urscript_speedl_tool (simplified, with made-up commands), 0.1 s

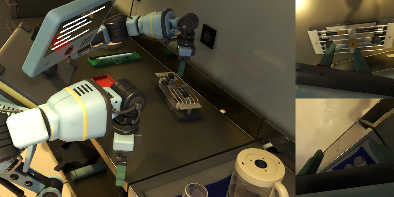R 3 670 741, 0 100 0, -1 0 100, 110. L 214 719 1403, 0 100 0, -1 0 100, 44. Base. Camera 881, 6 53 85, 99 -11 0

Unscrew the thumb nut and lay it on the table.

right: speedl(in_tool([0.000, 0.000, 0.000, 0.00, 0.00, 0.00]), a=5)
right: rq_move(0)
left: speedl(in_tool([-0.024, 0.051, 0.004, 0.00, 0.00, 0.00]), a=5)
left: rq_move(154)
set_base([0.000, 0.000, 0.00])
